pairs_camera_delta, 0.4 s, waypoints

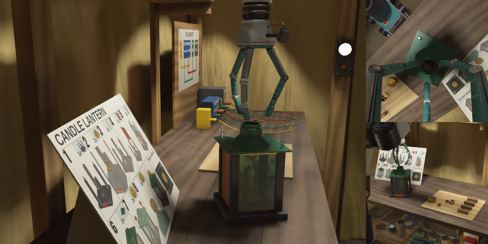R 157 -22 859, 0 98 22, -100 1 -6, 59, tips 0 -36 200, 32 19 199, -31 18 199. Camera 402, 0 -98 -22

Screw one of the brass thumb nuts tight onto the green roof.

position x=+19 y=-22 z=+39 rotation rx=-0.1 ry=-17.4 rz=-4.1 grip=-21 thumb thumb_x=+0 thumb_y=+11 thumb_z=+0 index index_x=-10 index_y=-6 index_z=+0 middle middle_x=+10 middle_y=-5 middle_z=+0
